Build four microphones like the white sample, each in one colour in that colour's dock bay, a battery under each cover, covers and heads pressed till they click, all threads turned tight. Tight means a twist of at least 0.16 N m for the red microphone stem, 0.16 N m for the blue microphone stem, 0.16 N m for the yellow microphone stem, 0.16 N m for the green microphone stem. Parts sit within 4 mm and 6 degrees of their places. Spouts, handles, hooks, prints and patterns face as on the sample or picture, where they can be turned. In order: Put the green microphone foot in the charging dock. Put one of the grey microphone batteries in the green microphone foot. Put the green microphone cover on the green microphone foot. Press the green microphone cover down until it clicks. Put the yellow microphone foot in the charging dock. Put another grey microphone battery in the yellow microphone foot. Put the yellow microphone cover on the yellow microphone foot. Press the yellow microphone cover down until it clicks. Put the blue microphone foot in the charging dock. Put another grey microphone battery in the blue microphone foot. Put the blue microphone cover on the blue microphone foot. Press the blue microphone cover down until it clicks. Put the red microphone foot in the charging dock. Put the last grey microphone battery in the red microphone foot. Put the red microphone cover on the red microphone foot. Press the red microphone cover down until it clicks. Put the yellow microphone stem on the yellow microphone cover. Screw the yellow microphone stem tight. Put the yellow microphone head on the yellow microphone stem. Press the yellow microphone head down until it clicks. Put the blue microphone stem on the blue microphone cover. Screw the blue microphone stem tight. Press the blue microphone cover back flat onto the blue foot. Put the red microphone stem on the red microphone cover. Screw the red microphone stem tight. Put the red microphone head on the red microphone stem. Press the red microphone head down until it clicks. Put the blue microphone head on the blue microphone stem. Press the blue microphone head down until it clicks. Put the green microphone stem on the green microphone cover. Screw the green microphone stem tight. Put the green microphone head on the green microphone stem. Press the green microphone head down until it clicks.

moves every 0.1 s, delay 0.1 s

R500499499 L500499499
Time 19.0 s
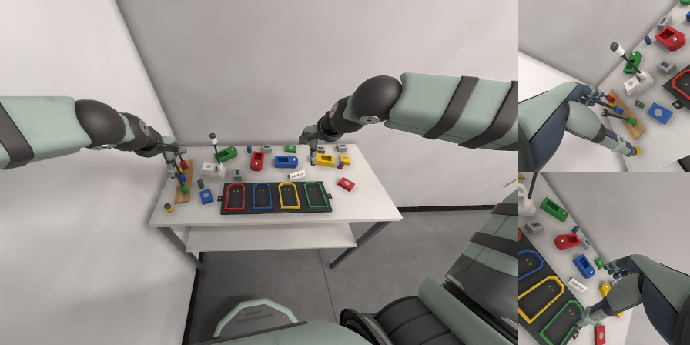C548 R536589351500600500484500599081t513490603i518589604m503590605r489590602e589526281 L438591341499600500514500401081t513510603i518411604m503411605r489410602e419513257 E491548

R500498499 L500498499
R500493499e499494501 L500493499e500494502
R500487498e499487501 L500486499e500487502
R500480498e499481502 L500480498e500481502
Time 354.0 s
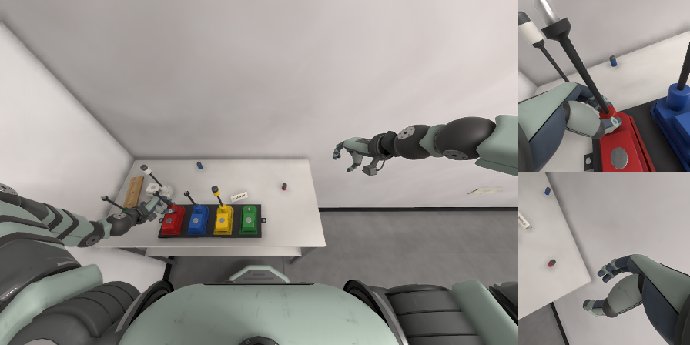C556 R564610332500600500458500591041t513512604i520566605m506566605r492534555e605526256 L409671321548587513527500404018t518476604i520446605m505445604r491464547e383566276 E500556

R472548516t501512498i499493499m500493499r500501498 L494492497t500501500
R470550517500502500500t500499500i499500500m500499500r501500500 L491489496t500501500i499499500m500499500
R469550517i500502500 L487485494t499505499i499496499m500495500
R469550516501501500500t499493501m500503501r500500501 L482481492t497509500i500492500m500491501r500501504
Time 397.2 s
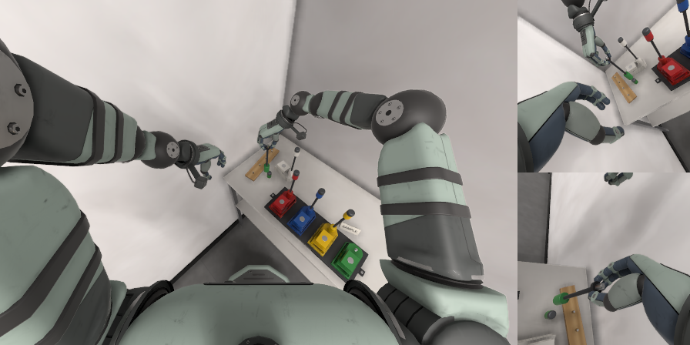C556 R507624361500600499400500499013t513525604i519552605m505549605r492535548e558546304 L466607322499600499450499414042t513488604i520434605m506434605r491466555e465506261 E500556

hold
R499499498
hold
hold
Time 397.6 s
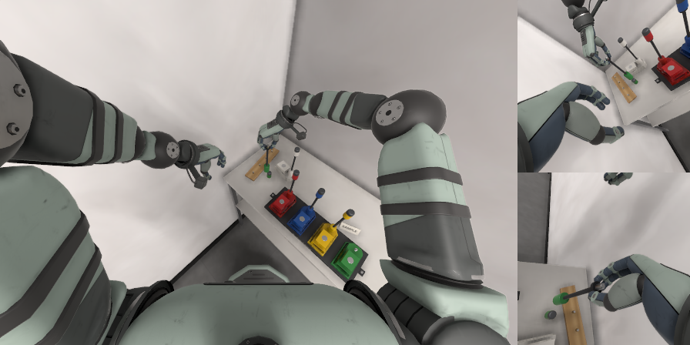C556 R507624361500600499400500499013t513525604i519552605m505549605r492536547e558546305 L466607322499600499450499414042t513488604i520434605m506434605r491466555e465506261 E500556

hold
B500500499
R500499498 B499499492
B497498479
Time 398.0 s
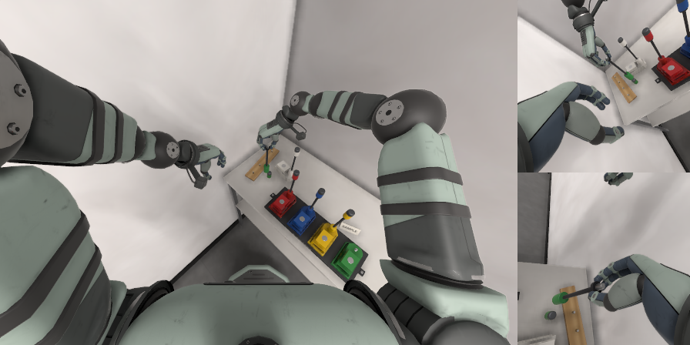C556 R506624361500600499400500499013t513525604i519552605m505549605r492536547e558546305 L466607322499600499450499414042t513488604i520434605m506434605r491466555e465506261 E500556

Rt500511497 B494497464
B492496450
B490495439
B489495430
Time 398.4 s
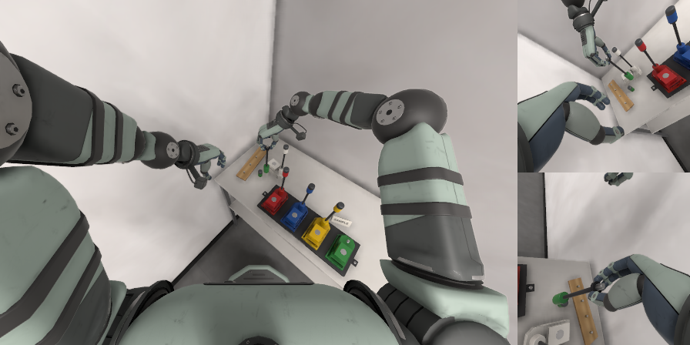C557 R507624360500600499400500499013t513525604i519552605m505549605r492536547e559546304 L467607322499600499450499414042t513488604i520434605m506434605r491466555e465506261 E500556

B488495425
B488494424
B488494426
B489495432
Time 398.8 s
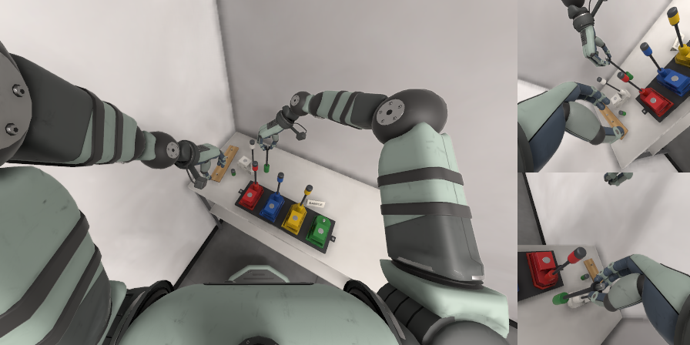C556 R506624361500600499400500499013t513525604i519552605m505549605r492536547e558546304 L466607322499600499450499414042t513488604i520434605m506434605r491466555e464506261 E500556

B491496440
B493496451
B495497464
B497498479
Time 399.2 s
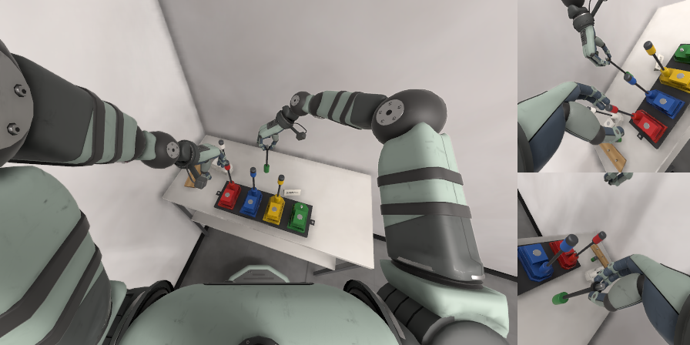C556 R506624361500600499400500499013t513525604i519552605m505549605r492536547e557546305 L466607322499600499450499414042t513488604i520434605m506434605r491466555e464506262 E500556

R498499499
hold
hold
hold
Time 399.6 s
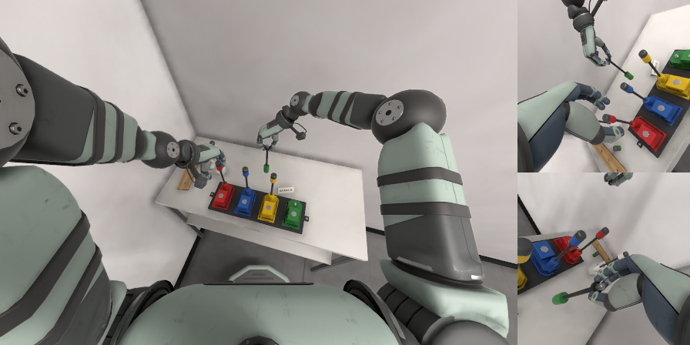C556 R506624361500600499400500499013t513525604i519552605m505549605r492536547e558546305 L466607322499600499450499414042t513488604i520434605m506434605r491466555e464506262 E500556

hold
hold
Rt499511497
hold
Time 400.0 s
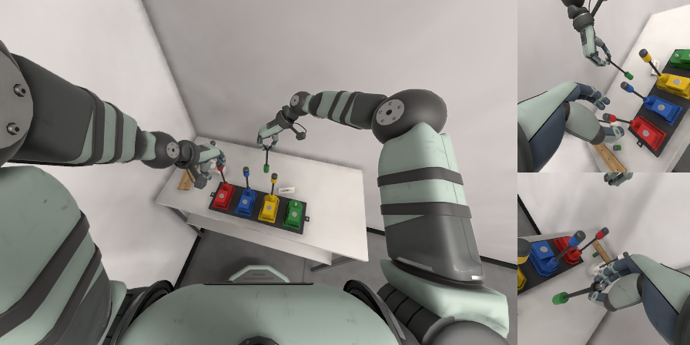C556 R506624361500600499400500499013t513525604i519552605m505549605r492536547e558546305 L466607322499600499450499414042t513488604i520434605m506434605r491466555e465506261 E500556

hold
R506500492500490500500
R513501484500480500500
R520502477500470500500
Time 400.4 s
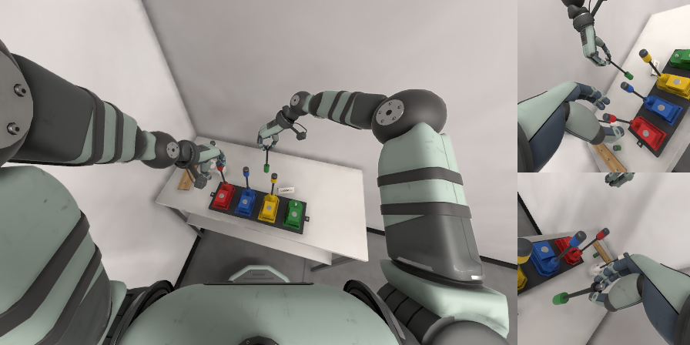C556 R507624360500600499400500494013t512525604i519552605m505550605r492536547e558546305 L466607322499600499450499414042t513488604i520434605m506434605r491466555e465506261 E500556

R524503473500464500500
R526504470500459500500
R526504469500458500500
R526503469500458500500
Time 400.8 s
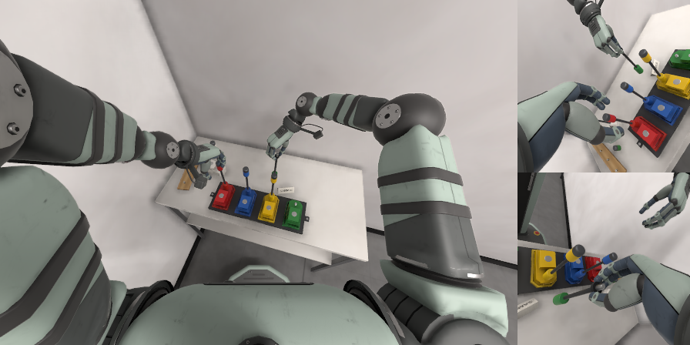C556 R516626350500600499415500448012t511525604i519551605m505550605r492536547e559548305 L466607322499600499450499414042t513488604i520434605m506434605r491466555e464506261 E500556

R526503469500458500500
R526504469500458499500
R526506469500458499500t502511497
R525508470500459499500
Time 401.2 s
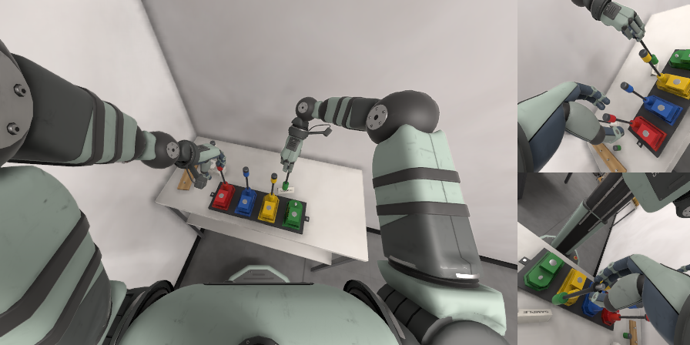C556 R528628338500600500460500409012t511525604i519551605m505550605r492536547e555546305 L466607322499600499450499414042t513488604i520434605m506434605r491466555e464506261 E500556

R523511471499461500500
R518512477499466500500
R512512484500474500500
R506508492500485500500
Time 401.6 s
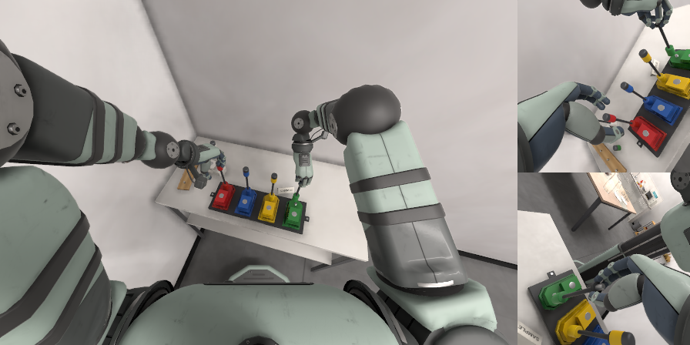C556 R537632327500600499513499401013t512525604i519552605m505549605r492536547e535543302 L466607322499600499450499414042t513488604i520434605m506434605r491466555e465506262 E500556

R503503497
hold
hold
hold
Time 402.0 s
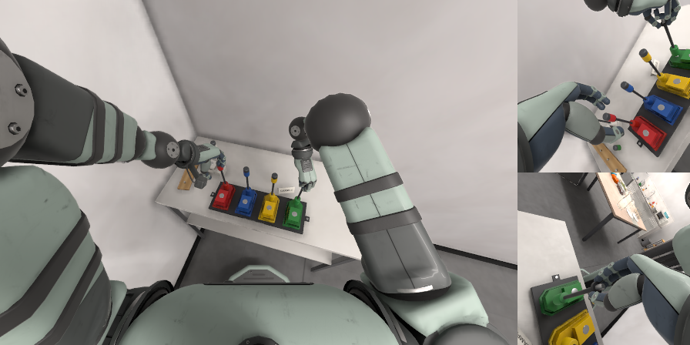C556 R539634325499600499526499403013t512525604i519552605m505549605r492536547e529545300 L466607322499600499450499414042t513488604i520434605m506434605r491466555e465506262 E500556

hold
R500502499
R501504499
R501505499499500500500
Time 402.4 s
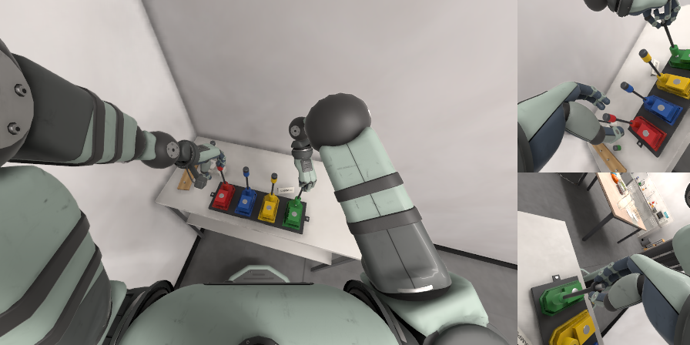C556 R539634325500600499526499403013t512525604i519552605m505549605r492536547e529545301 L466607322499600499450499414042t513488604i520434605m506434605r491466555e465506262 E500556

R501503499
R500503499
R500504498
R500505498
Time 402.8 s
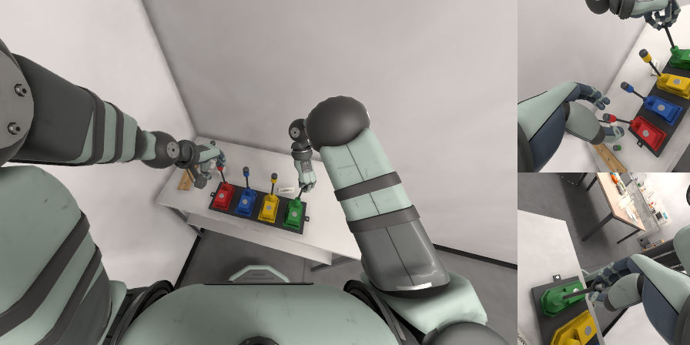C556 R539636326500600498526498403013t512525604i519552605m505549605r492536547e529547301 L466607322499600499450499414042t513488604i520434605m506434605r491466555e465506261 E500556

R500505498
R500503499
hold
hold
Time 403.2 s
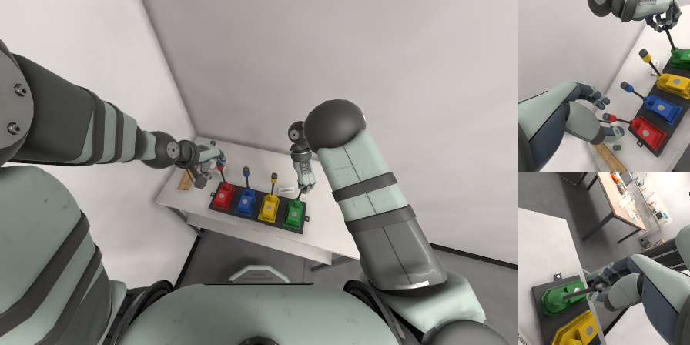C556 R539638326500600498526498403013t512525604i519552605m505549605r492536547e529548302 L466607322499600499450499414042t513488604i520434605m506434605r491466555e465506262 E500556

R501500499500513500500
R501500499500528500500t500509497i500495498m501496498
R502500499501543500500t501508498
R501500499501552500500m500497499
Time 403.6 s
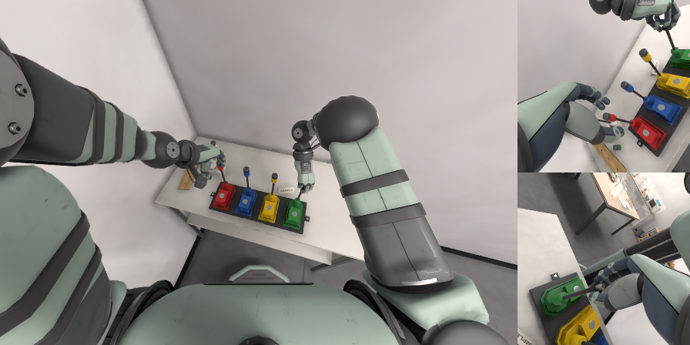C556 R540638326500600498508498400013t512525604i520551605m505550605r492536547e536547304 L467607322499600499450499414042t513488604i520434605m506434605r491466555e465506262 E500556

R501500499500557500500i499496499e554486498
R500500499500559500500t503507498i499497499
R500500499500559500500m500496498
R500500499501558500500
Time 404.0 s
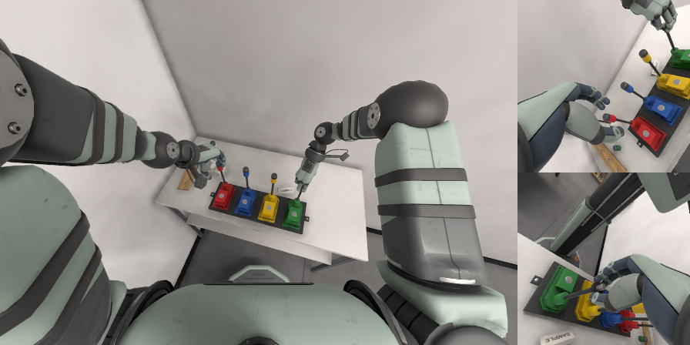C556 R539638326499600499436499424013t511525604i520551605m505551606r492536547e556541303 L466607322499600499450499414042t513488604i520434605m506434605r491466555e464506262 E500556

R500500499501558500500r500500501
R500500499500559500500
R500500499500558500500
R500500499500558500500
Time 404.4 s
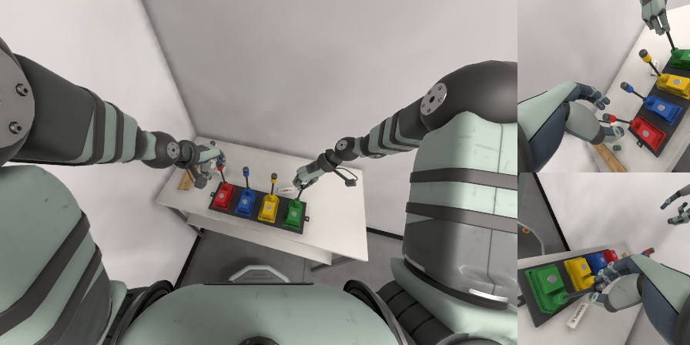C556 R539638326499600500400499497013t511525604i520551605m505550605r492536548e567532296 L466607322499600499450499414042t513488604i520434605m506434605r491466555e464506262 E500556

R500500499500558500500
R500500499500557500500
R500500499501552499500t504507499m500496499
R500500499500547499500e471491497
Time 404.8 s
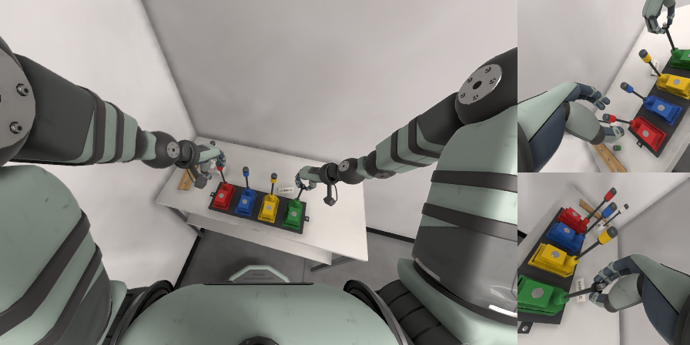C556 R539639326499600499430500572013t511525604i520551605m505551605r492536548e566525291 L466607322499600499450499414042t513488604i520434605m506434605r491466555e464506262 E500556

R499501499500544499500e472494498
R499501499500541499500e469498501
R500500499500539499500e464503504
R500501499500541500500e465508507
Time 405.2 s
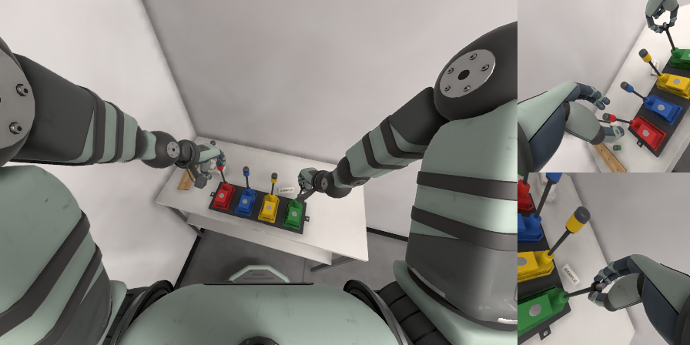C556 R540639326500600499487501599013t513525604i520552605m506550605r492536548e555522290 L466607322499600499450499414042t513488604i520434605m506434605r491466555e465506262 E500556

R499500500501545500500e461512507
R499500500501548499500
R499500500500553499500
R499500500500557500500e477517507
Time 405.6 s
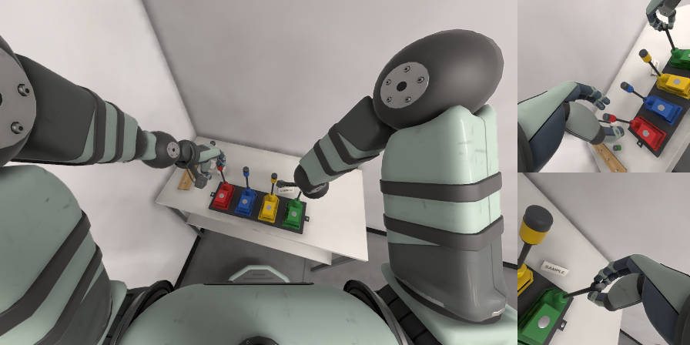C556 R540639326501600499546501589013t514525605i520552605m506550605r492536548e540525292 L466607322499600499450499414042t513488604i520434605m506434605r491466555e465506262 E500556

R500500499501559500500e494522515
R501500499500559500500
R501500499500559500500
R500500499500559500500
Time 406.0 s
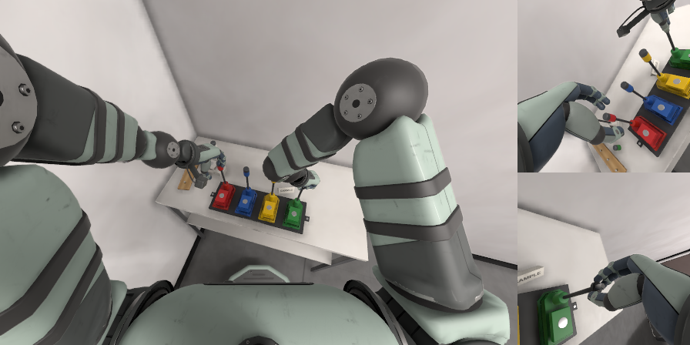C556 R540639326501600499596500527013t513525605i520552605m506550605r492536548e534533296 L466607323499600499450499414042t513488604i520434605m506434605r491466555e465506262 E500556

R500500499500559500500
R500500499500559500500
R500500499500558500500
R501500499500558501500e521519512
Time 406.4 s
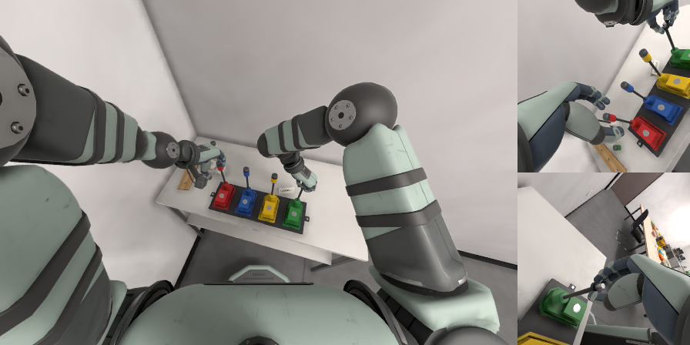C556 R540639326500600499584499446013t513525605i520552605m506550605r492536548e537543302 L467607322499600499450499414042t513488604i520434605m506434605r491466555e465506262 E500556

R501500499500558501500
R501500499500558500500e546514508
R501500498500558500500
R501500498500556500500
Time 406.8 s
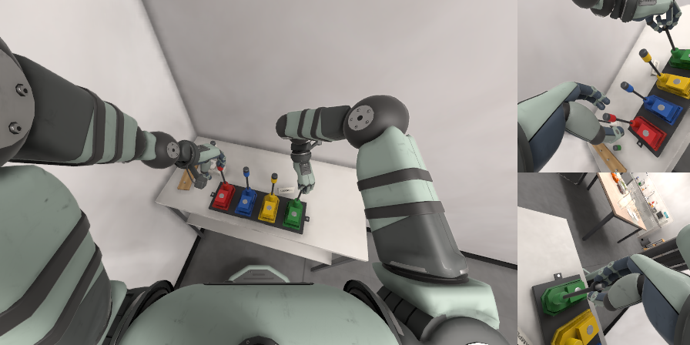C556 R539639326500600499516499401013t513525605i520552605m506550605r492536548e551550306 L466607322499600499450499414042t513488604i520434605m506434605r491466555e465506262 E500556

R502500499500546500500
R501500499500533500500
R499500499500523500500e535523493
R499500498500513500500
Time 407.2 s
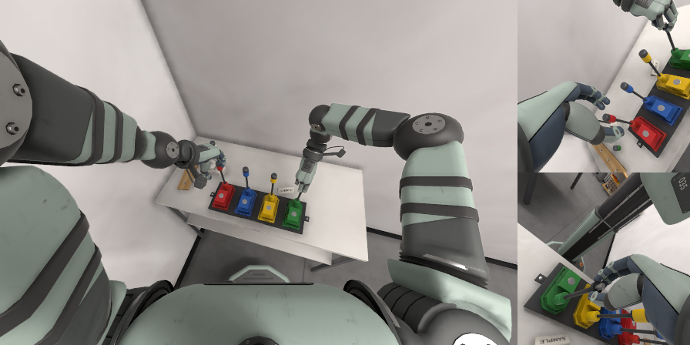C556 R539639326499600499453499412013t513525605i520552605m506550605r492536548e576558304 L466607322499600499450499414042t513488604i520434605m506434605r491466555e464506261 E500556

hold
R499500499
Rt501505498i499497499m500498499r500500501
R499500499500498500500t501504499i499498500
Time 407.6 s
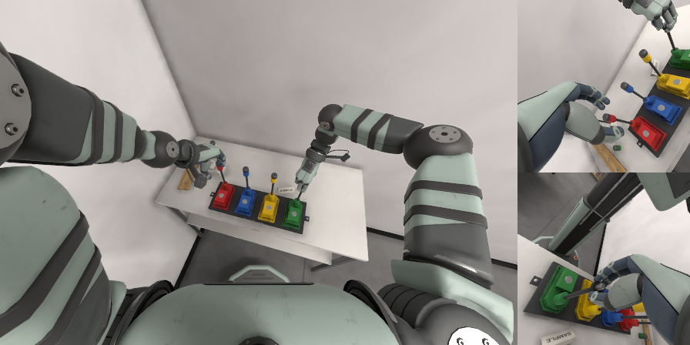C556 R539638326499600499443499418013t513525605i520552605m506550605r492536548e582562303 L466607322499600499450499414042t513488604i520434605m506434605r491466555e464506261 E500556

R500500499500495500500t500501500i500499500m500499500r500499500
R500500499501489500500t500500501i501500500m500501500r500500499
R500500499501480500500t500499500i500501500e467482508
R499500499500469500500m500501500
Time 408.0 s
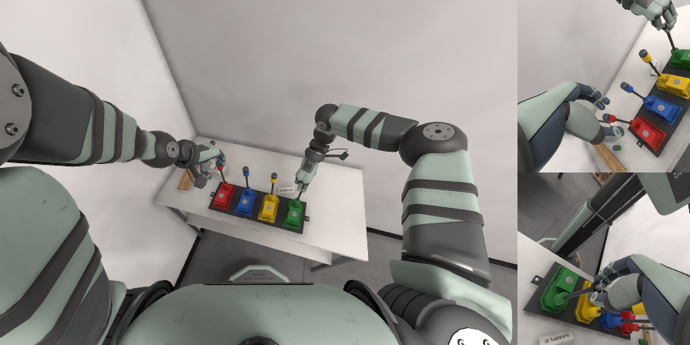C556 R539638326499600500449499414015t513524605i520552605m506550606r492535548e578560304 L466607322499600499450499414042t513488604i520434605m506434605r491466555e464506261 E500556

R498499499500457500500t500499500i500501500m500502500e430475508
R498499499501447500500t500496500i500503500m500504500
R499498499501442500500t500493500i500508500m500511500r500499503
R500499498500441500500t500494500m500512500r500499504
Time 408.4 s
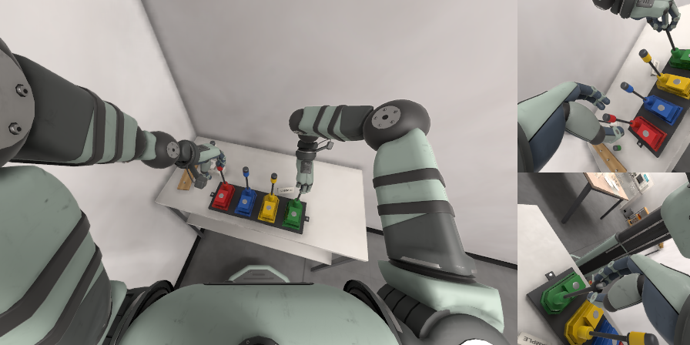C556 R539639326499600499504499400019t513523605i520555605m506553606r492536548e554551306 L466607322499600499450499414042t513488604i520434605m506434605r491466555e465506261 E500556

R501500498500442500500t500497500i500505500m500508500r500499505
R501500499500442500500i500501500m500501500r500499505
R501499499501442500500
R500499498501442500500e484478484
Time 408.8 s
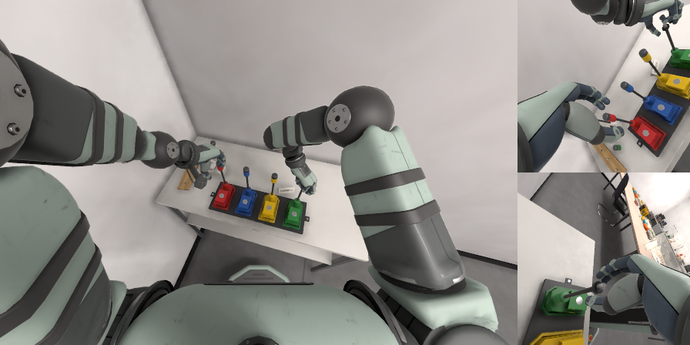C556 R539639326500600498577499436032t513517605i520561606m506563606r492534553e535542301 L466607322499600499450499414042t513488604i520434605m506434605r491466555e465506262 E500556

R499500498500442500500r500500501e499482489
R500500499500442500500r500500501
R500499500500441500500
R500499500500441500500e508481490
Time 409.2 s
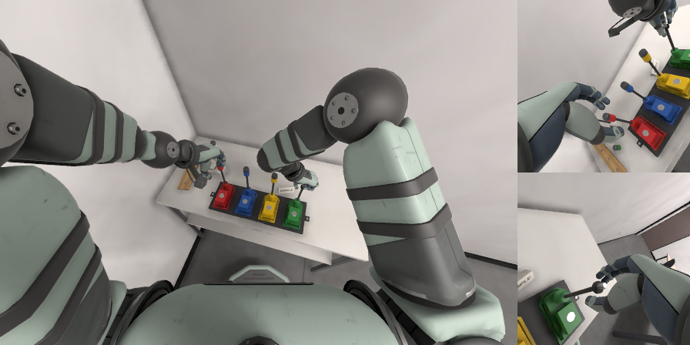C556 R539639326501600498599500515031t513517605i520561605m506561606r492534555e532534296 L466607322499600499450499414042t513488604i520434605m506434605r491466555e465506262 E500556

R500500499500442501500
R500499499500443501500
R500499499501448501500
R500499499501453501500e533489496
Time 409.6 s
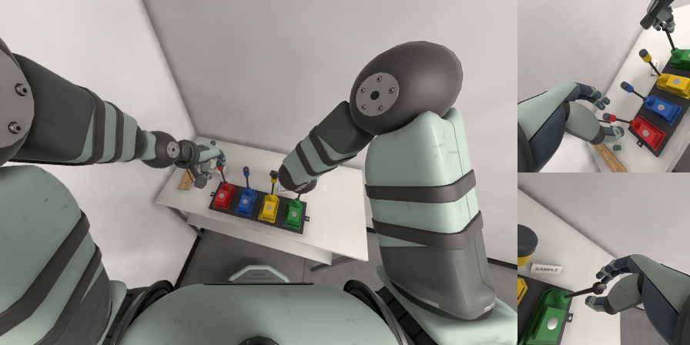C556 R539639326501600498556502583031t513518605i520561605m506561606r492534555e538526292 L466607322499600499450499414042t513488604i520434605m506434605r491466555e465506262 E500556

R500500499501458500500e535491496
R500498500501460500500
R500499499500462500500
R501499500500462500500
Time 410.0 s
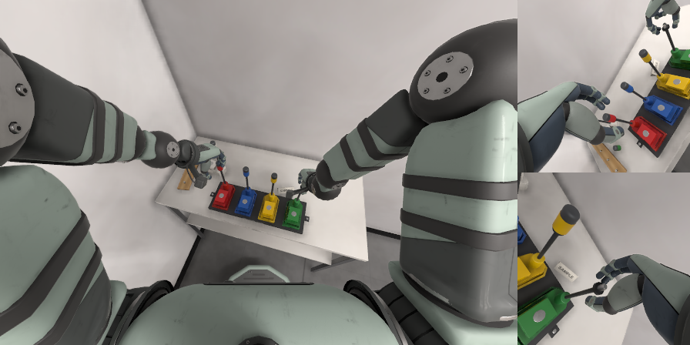C556 R539639326500600499497501600031t513518605i520561605m506561606r492534555e555523291 L466607322499600499450499414042t513488604i520434605m506434605r491466555e465506262 E500556

R501499500500459500500
R500499499500455500500
R499499499501451500500
R498499499501446500500
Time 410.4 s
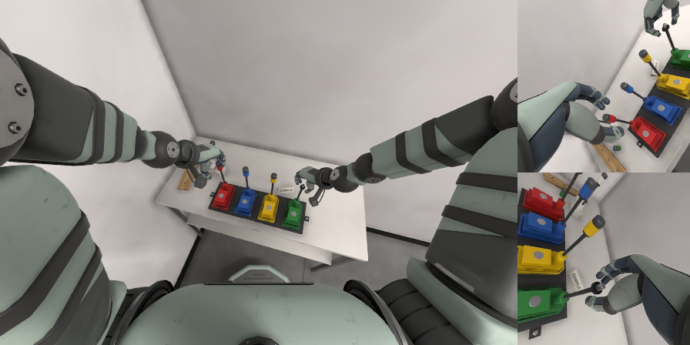C556 R538639326500600499443501582031t513518605i520561605m506561606r492534555e579527288 L466607322499600499450499414042t513488604i520434605m506434605r491466555e464506262 E500556

R498499499500442500500
R499499499500440500500
R500500498500441500500
R499500498500441500500
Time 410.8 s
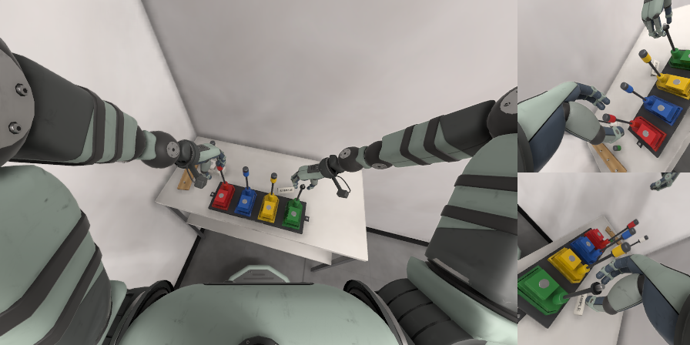C556 R538638326500600500401500516031t513518605i520561605m506561606r492534555e581532290 L466607322499600499450499414042t513488604i520434605m506434605r491466555e464506262 E500556

R499500498500441499500
R499499498500441499500
R499499497499442500500
R499499497499442500500
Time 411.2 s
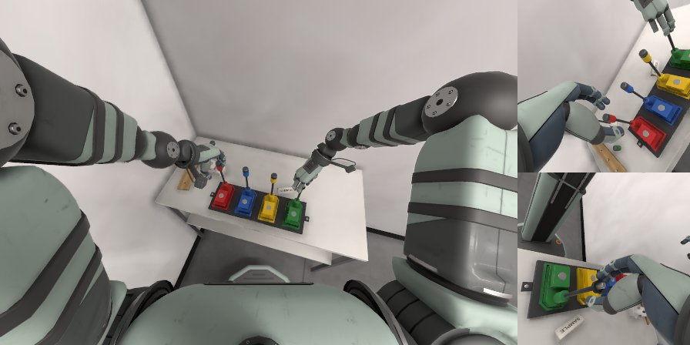C556 R539639326500600501422500437031t513518605i520561605m506561606r492534555e567537299 L466607322499600499450499414042t513488604i520434605m506434605r491466555e464506261 E500556

R499499498500442500500
R499499498500442500500
R499499498500448499500
R499499498500458499500
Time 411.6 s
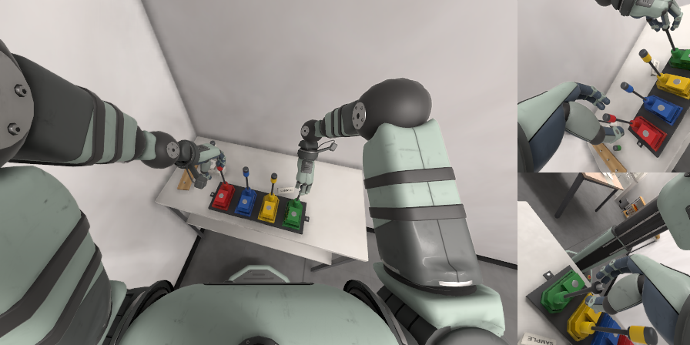C556 R539639326499600499494499400031t513518605i520561605m506561606r492534555e543541302 L466607322499600499450499414042t513488604i520434605m506434605r491466555e465506261 E500556

R500499499500474500500
R501500499500489501500
hold
R502500499500500500500
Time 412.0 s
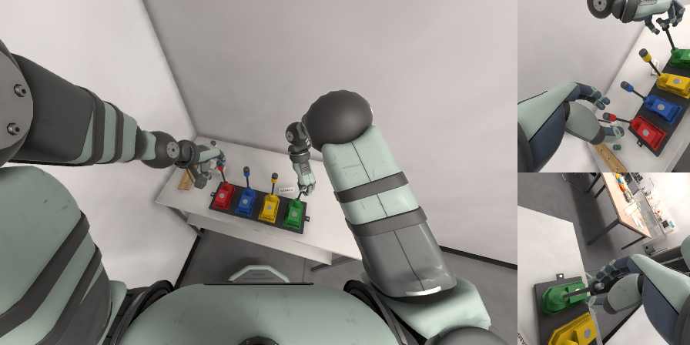C556 R539638326499600499535499406031t513518605i520561605m506561606r492534555e528543299 L467607322499600499450499414042t513488604i520434605m506434605r491466555e465506262 E500556

Rt500501500i500499500m500499500
Rt500505500i500495500m500495500
Rt500506500i500494500m500494500
Rt500506500i500494500m500494500
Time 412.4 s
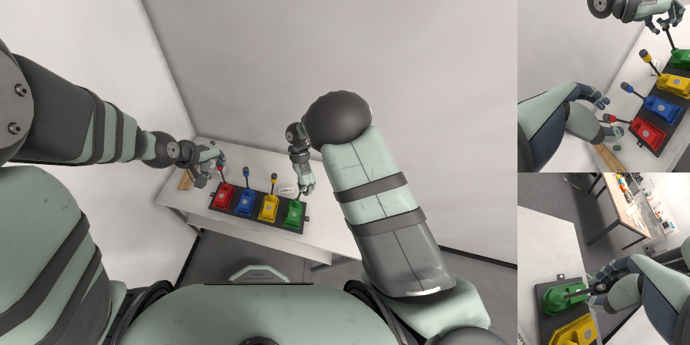C556 R539639326499600499535499406029t513519605i520560606m506560606r492534555e527543299 L466607322499600499450499414042t513488604i520434605m506434605r491466555e465506261 E500556

Rt500505500i500494500m500494500
Rt500504500i500494500m500494500
Rt500505500i500494500m500494500
Rt500501499i499498499m500498499
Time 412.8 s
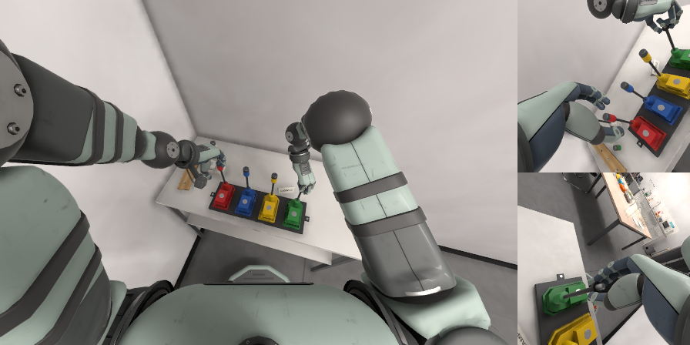C556 R539638326499600499535499406016t513524605i520553606m506553606r492534555e527543299 L466607322499600499450499414042t513488604i520434605m506434605r491466555e465506262 E500556

Rt500506498i499497498m500498498r500500499
Rt500509497i499496498m499497498r500500497
hold
R500499499501508500500
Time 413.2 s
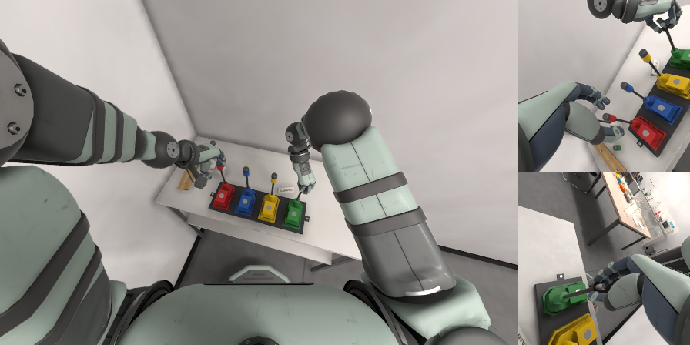C556 R539639326499600499535499406014t513525604i520552605m505552605r492534554e527543299 L466607322499600499450499414042t513488604i520434605m506434605r491466555e465506262 E500556

R500499499501520500500t501507498r500500498
R500500499500536500500r500500498e552495511
R501500499500549500500r500500498
R502499499500556500500
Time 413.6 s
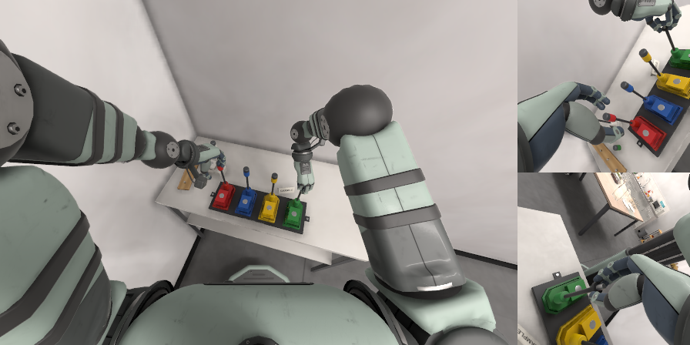C556 R539639326500600500509500400013t512526604i521552605m505552605r492534552e538542302 L467607322499600499450499414042t513488604i520434605m506434605r491466555e465506262 E500556

R501499499500558500500r500501498
R500499499500558500500
R500499499500558500500
R500499499500558500500
